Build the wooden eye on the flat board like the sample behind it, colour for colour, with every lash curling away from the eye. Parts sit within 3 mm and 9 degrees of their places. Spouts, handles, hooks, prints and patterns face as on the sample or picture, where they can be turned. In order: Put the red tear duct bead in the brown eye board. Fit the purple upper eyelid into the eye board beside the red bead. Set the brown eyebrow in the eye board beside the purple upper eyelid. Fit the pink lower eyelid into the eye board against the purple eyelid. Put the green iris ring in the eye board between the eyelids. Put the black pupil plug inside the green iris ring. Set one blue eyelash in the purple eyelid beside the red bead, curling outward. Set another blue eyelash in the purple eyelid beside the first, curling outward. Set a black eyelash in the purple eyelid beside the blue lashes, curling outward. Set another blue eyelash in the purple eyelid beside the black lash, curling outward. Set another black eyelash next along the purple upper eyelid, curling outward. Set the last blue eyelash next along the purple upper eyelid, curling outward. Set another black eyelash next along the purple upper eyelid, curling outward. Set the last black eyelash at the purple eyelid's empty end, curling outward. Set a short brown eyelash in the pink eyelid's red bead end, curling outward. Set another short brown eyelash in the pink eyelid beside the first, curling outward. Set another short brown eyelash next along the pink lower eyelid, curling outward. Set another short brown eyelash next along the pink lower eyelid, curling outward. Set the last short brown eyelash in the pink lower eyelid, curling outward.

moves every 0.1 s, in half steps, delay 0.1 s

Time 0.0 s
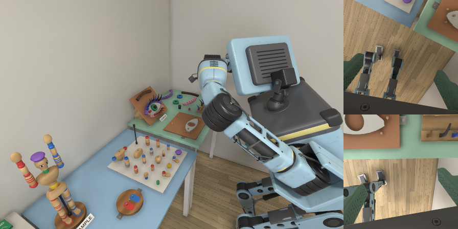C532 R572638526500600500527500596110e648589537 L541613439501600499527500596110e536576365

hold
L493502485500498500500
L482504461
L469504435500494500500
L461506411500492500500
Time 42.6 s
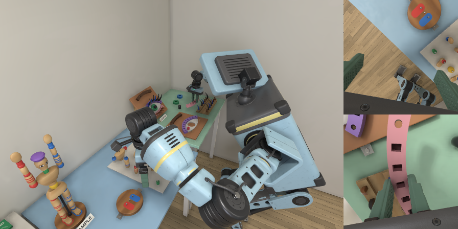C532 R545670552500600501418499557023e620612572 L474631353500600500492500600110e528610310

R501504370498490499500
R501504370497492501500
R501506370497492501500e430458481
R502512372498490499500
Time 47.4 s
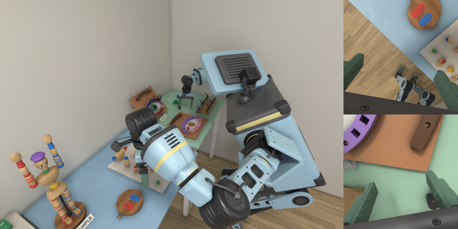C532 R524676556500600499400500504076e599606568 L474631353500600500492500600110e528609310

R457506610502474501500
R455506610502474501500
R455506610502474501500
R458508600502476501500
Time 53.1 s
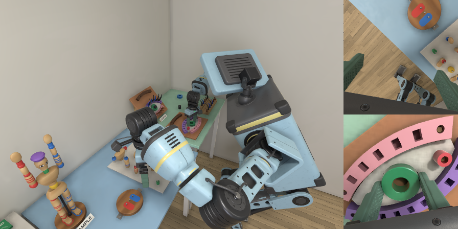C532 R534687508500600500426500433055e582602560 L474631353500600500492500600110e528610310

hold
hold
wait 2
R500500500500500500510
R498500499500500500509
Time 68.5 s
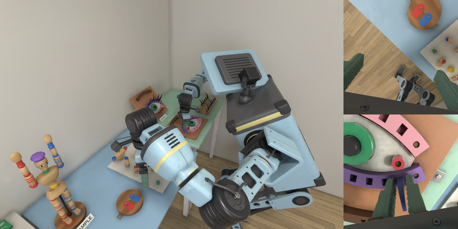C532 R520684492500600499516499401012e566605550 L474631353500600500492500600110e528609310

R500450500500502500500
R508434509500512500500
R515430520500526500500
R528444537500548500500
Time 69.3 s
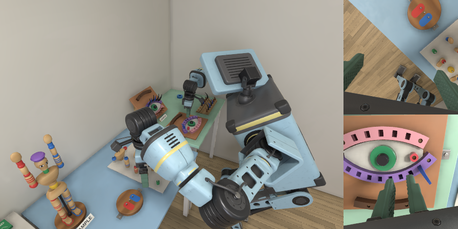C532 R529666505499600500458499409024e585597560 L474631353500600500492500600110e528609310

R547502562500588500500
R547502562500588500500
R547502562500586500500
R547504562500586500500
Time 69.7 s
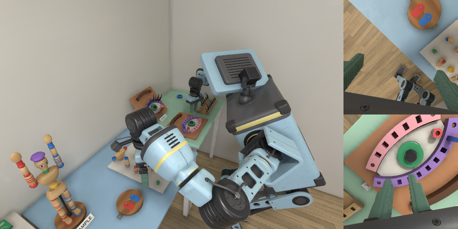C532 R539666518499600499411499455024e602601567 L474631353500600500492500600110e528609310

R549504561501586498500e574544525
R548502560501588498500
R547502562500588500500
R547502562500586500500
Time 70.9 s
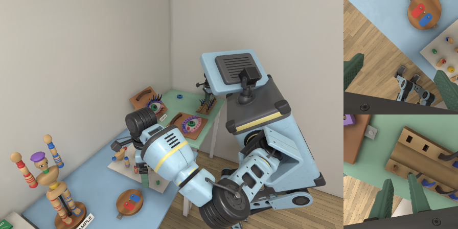C532 R571668559500600500495500600024e644639568 L474631353500600500492500600110e528609310

R540512551500574500500e535522482
R532516538501554498500e530506487
R519518525501534498500e524500491
R508514513502516501500
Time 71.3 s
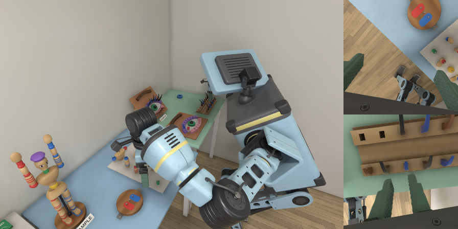C532 R579671569500600500543500590024e651642565 L474631353500600500492500600110e528609309

R501504503502504501500
R500500500
hold
R500502500
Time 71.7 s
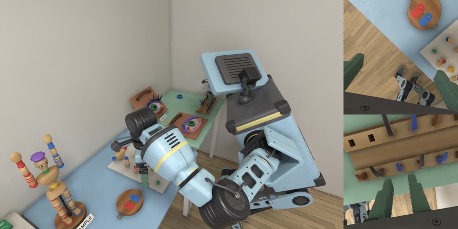C532 R579672570500600501547499588024e652643564 L474631353500600500492500600110e528609310

R498516499
R498534499
R499550502
R500556500
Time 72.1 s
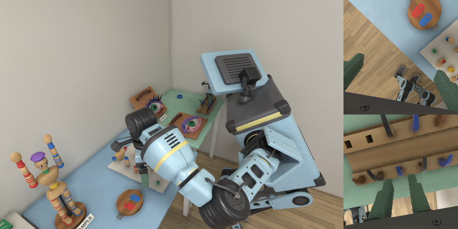C532 R579679570500600501547499588024e653644564 L474631353500600500492500600110e528609310

R500548500
R500536500
R500520500
hold
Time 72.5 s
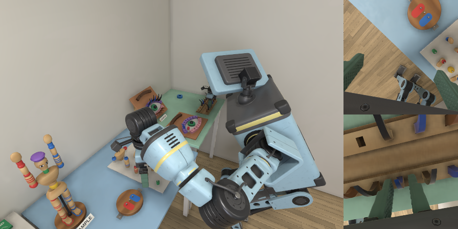C532 R579687570500600501547499588024e655645563 L474631353500600500492500600110e528609310

hold
R500498500500500500476
hold
hold
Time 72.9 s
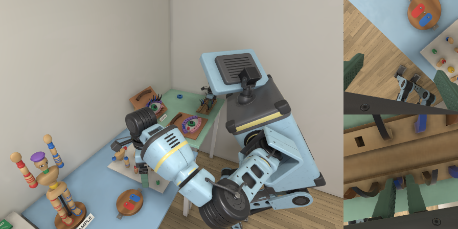C532 R579687570500600501547499588009e655645563 L474631353500600500492500600110e528609310

hold
R500498500
R500476500
R498448499
R497426497
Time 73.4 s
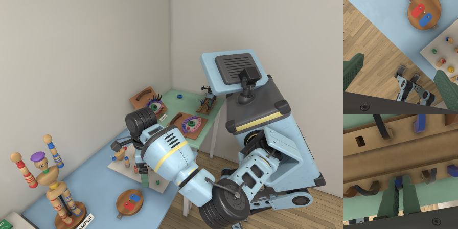C532 R579683570500600501547499588008e654645563 L474631353500600500492500600110e528609310

R490418491501498498500
R471430467501494498500
R450450441500488500500
R433472421500484500500
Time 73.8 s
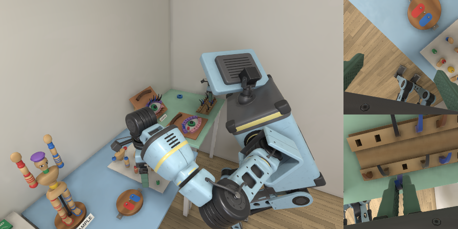C532 R575667565501600501544499590008e645637568 L474631353500600500492500600110e528609310

R423492409500484500500
R418504405500482500500
R418508405497482501500
R420510404497482501500e392426500
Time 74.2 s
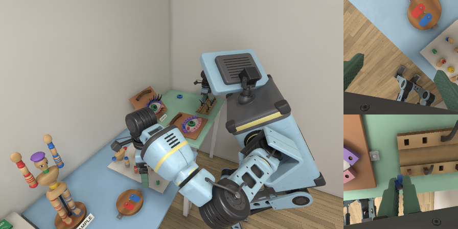C532 R558666545501600502532497595008e626618572 L474631353500600500492500600110e528609310

R420512404497482501500
R418512403497482501500
R416510405499482502500
R418512405499482502500
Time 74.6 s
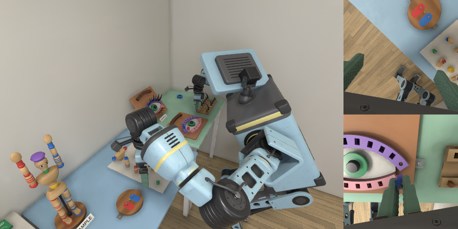C532 R541668524501600502519498598008e599604567 L474631353500600500492500600110e528609310

R419516406499482502500e382476448
R424524412497484501500
R432534420497486501500
R451538446499490504500
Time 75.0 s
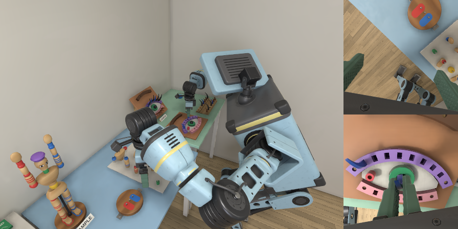C532 R524672505501600501506498600008e575600555 L474631353500600500492500600110e528609310

R473538472499494502500
R488526492
R496510499
hold
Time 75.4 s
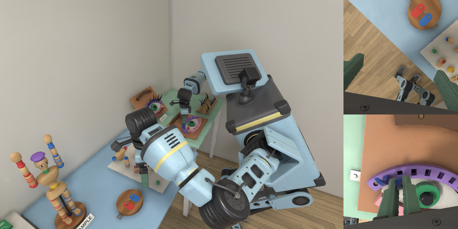C532 R519679499501600501502499600008e569601552 L474631353500600500492500600110e528609310

hold
hold
R500504500
R500510500500498500500
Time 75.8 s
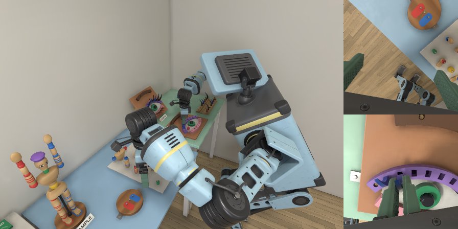C532 R519679499500600501502499600008e569602552 L474631353500600500492500600110e528609310

R500512500
R500512500
R501512498
R501512498
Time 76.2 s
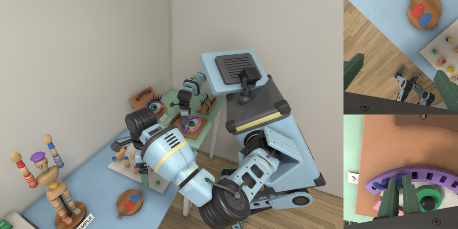C532 R519681499501600501502499600008e569603552 L474631353500600500492500600110e528609310

R500510500
R499512502
R500514500
R500514500
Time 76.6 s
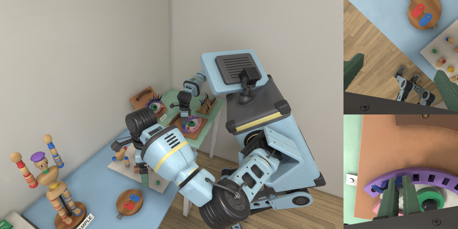C532 R519683499500600501502499600008e568604552 L474631353500600500492500600110e528609310

R500514500
R500512500
R500500500
hold
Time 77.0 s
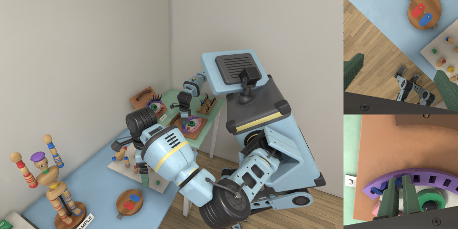C532 R519684499500600501502499600008e568604552 L474631353500600500492500600110e528609310

hold
hold
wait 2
R499500502500500500510
R499500502500500500504
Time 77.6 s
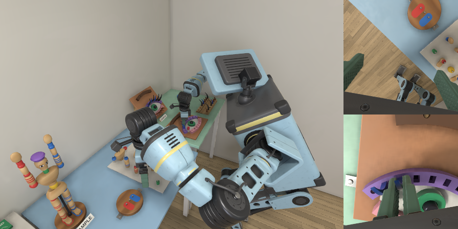C532 R519684499500600501501499600008e568604552 L474631353500600500492500600110e528609310

R500498500
R500474500
R500444500
R508426507500502500500
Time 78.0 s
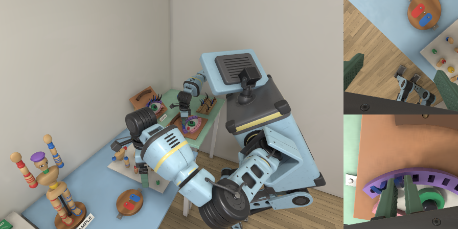C532 R519680499500600501501499600012e570601552 L474631353500600500492500600110e528609310

R519420519500504500500
R540434545500510500500e566484537
R563456571500516500512e591504555
R578480589500518500500e608520561
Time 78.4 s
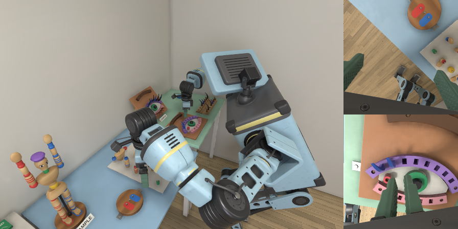C532 R523666504500600501506499600012e578596556 L474631353500600500492500600110e528610310

R583494593500520500500e618536558
R585502593500522500500
R584504595501520498500
R586506596501520498500
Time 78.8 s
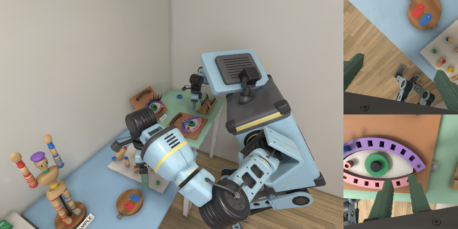C532 R543663526499600501522500597024e611607570 L474631353500600500492500600110e528609310

R586506596501520498500
R586510596501520498500
R584514595501522498500
R576530588501520498500
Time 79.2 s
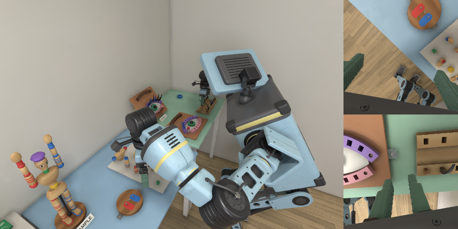C532 R562665547500600500537500593024e636628571 L474631353500600500492500600110e528609310

R567548577501516498500e576580473
R544568551503510499500e557554475
R521582526503506499500e540532482
R507576511
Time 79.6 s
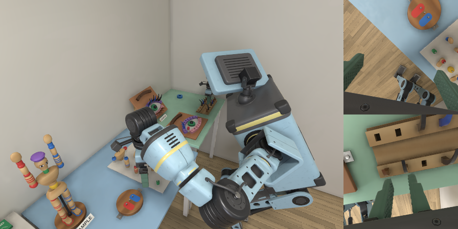C532 R574677560500600500546500589024e649641566 L474631353500600500492500600110e528609310

R503556505
R500530500
R500510500
hold
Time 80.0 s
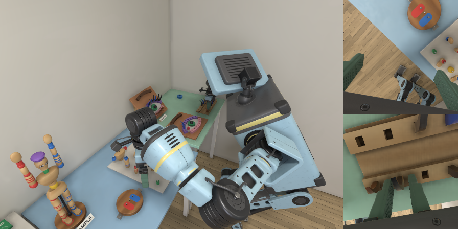C532 R575687561501600500547499588024e651643565 L474631353500600500492500600110e528609310

hold
R500500500500500500476
hold
hold
hold
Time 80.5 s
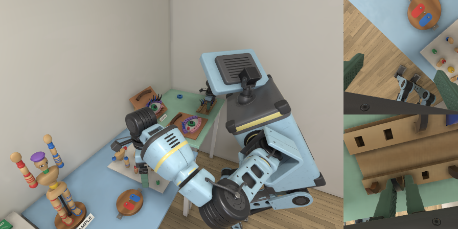C532 R575687561500600500547499588009e651643565 L474631353500600500492500600110e528609310

hold
hold
R500486500
R500460500
R490438491
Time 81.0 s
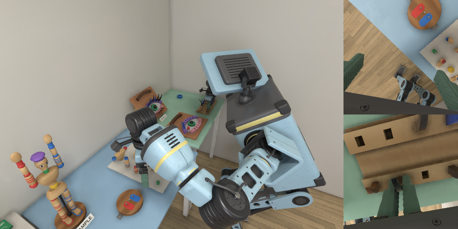C532 R575684561500600500547500588008e650642565 L474631353500600500492500600110e528609310

R473430474501496498500
R451440450501492498500
R427462427500490500500
R415484413500488500500
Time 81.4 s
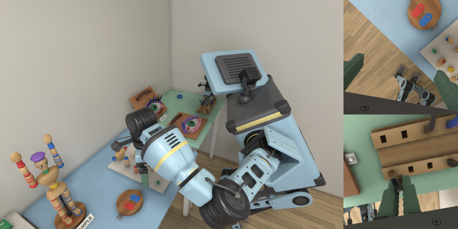C532 R567671553501600501543499590008e637629571 L474631353500600500492500600110e528609310

R410496409499486502500
R408504408497486501500e375408495
R408506408497488501500e369426482
R407508406499488502500e367436469
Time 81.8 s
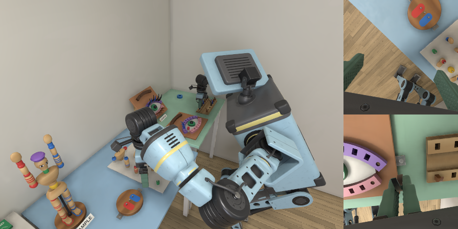C532 R547670533502600501534498594008e609608570 L474631353500600500492500600110e528609310

R409508407499486502500e369450457
R412514410497486501500
R416522415497488501500
R430528431499490502500
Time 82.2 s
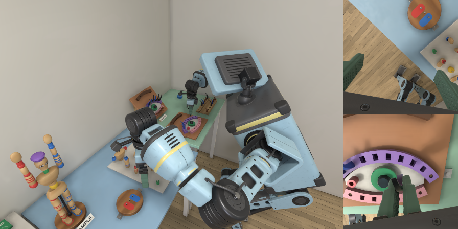C532 R528673513502600501525498597008e582599559 L474631353500600500492500600110e528610310

R454534455
R477530480499496502500
R491516495
R498504499
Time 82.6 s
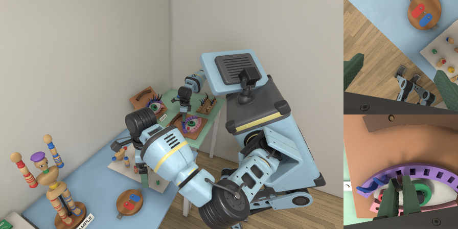C532 R520679505501600501520498598008e573600554 L474631353500600500492500600110e528610310

hold
hold
R499502502
R500506500
R501508498
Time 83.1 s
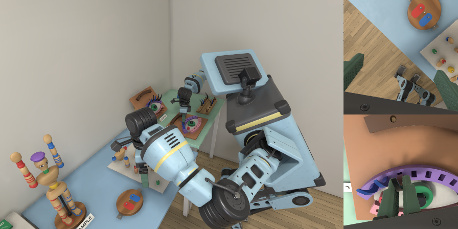C532 R520680505501600501520499598008e573600554 L474631353500600500492500600110e528610310

R500510500
R500512500
R500512500
R500510500
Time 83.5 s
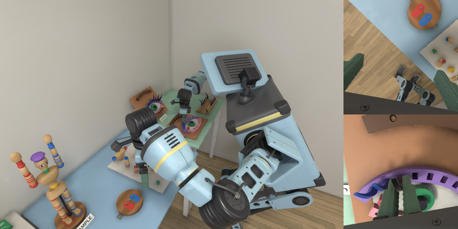C532 R520682505501600501520499598008e572601554 L474631353500600500492500600110e528610310

R500512500
R500514500e497514503
R500514500
R500516500
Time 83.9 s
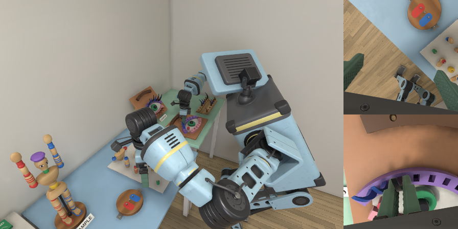C532 R520684505501600501520499598008e572603554 L474631353500600500492500600110e528610310

R500512500
R500500500
hold
hold
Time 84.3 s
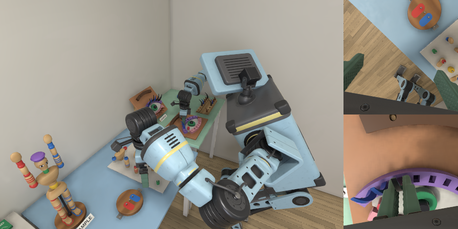C532 R520684505501600501520499598008e572603554 L474631353500600500492500600110e528610310

hold
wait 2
R500500500500500500510
R500500500500500500504
R500494500
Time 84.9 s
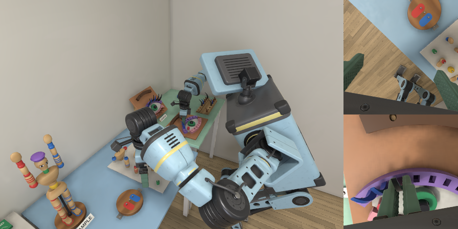C532 R520684505501600501520499598017e572603554 L474631353500600500492500600110e528610310

R500468500
R499440502
R503416505500502500500
R510408516
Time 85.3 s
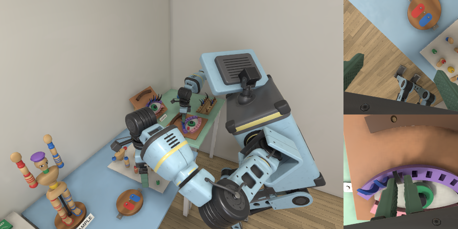C532 R520675505501600501520499598012e575598554 L474631353500600500492500600110e528610310

R527424545498504499500e558486528
R547452575498508499512e582508546
R558480597500510500500e596524553
R564498605500510500500e601538550
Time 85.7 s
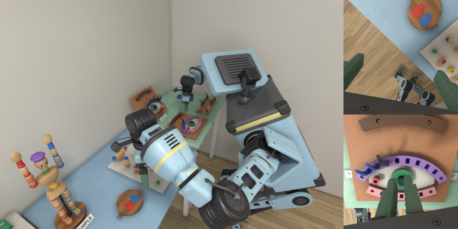C532 R527661517500600500525500597023e592598563 L474631353500600500492500600110e528610310

R565508608501510498500e603548545
R565510608501510498500e600558535
R565512610502510501500
R565514610502512501500
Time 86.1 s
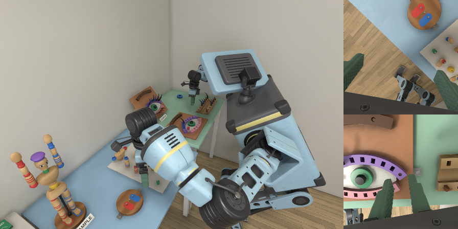C532 R541662541500600500532500595024e615610571 L474631353500600500492500600110e528610310

R565512610501512498500
R565514610501510498500
R563516609503510499500
R563520607503510499500
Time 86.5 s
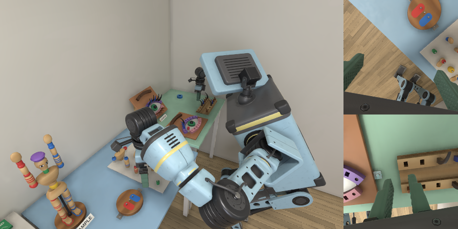C532 R555665564500600500540500592024e633625572 L474631353500600500492500600110e528610310

R559534602501510498500
R551550588500510500500
R533568559
R517578531503502499500
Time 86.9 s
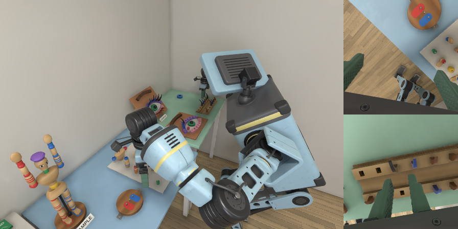C532 R566671583500600499546501589024e640633570 L474631353500600500492500600110e528610310

R506568513
R501550504e507500498
R499526502e504496499
hold
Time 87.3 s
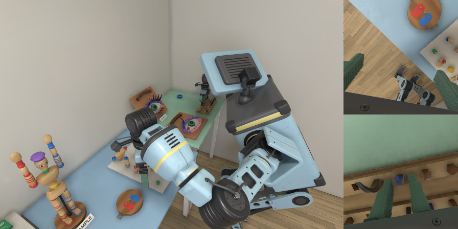C532 R569687587500600500546500589024e643636569 L474631353500600500492500600110e528610310

hold
hold
hold
R499500497500502500476
hold
